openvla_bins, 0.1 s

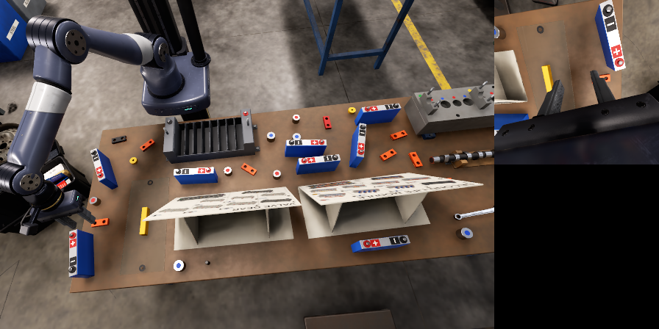R -493 171 749, 13 62 77, -96 26 -5, 46. Base. Camera 1756, -7 -44 -90

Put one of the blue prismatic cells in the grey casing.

115 141 130 126 128 126 108 128 128 128
